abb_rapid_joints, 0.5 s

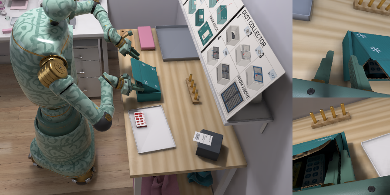R joints 54 30 -87 119 13 -109 124, 511 -87 99, 92 -2 -38, -3 -100 -2, 2. L joints 70 52 -84 130 40 -80 101, 514 158 129, 74 -19 -65, -19 -98 7, 29. Torso joints 267. Base. Camera 323 -1259 1348, 12 66 -74, 99 -13 4
T_ROB_R: MoveAbsJ [54.4,29.5,-86.6,118.9,12.9,-108.6,124.3], vmax, fine, tool0;
T_ROB_R: g_MoveTo 1.7;
T_ROB_L: MoveAbsJ [69.6,52.5,-83.9,129.8,39.8,-79.9,101.2], vmax, fine, tool0;
T_ROB_L: g_MoveTo 29.1;
Set_torso [267.4];
Set_base [0.0,0.0,0.0];

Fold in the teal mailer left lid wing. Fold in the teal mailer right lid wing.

T_ROB_R: MoveAbsJ [53.8,29.4,-88.4,117.4,8.5,-108.0,125.3], vmax, fine, tool0;
T_ROB_R: g_MoveTo 0.0;
T_ROB_L: MoveAbsJ [83.8,47.5,-84.1,108.1,79.0,-65.1,63.9], vmax, fine, tool0;
T_ROB_L: g_MoveTo 41.7;
Set_base [-0.1,0.0,0.0];
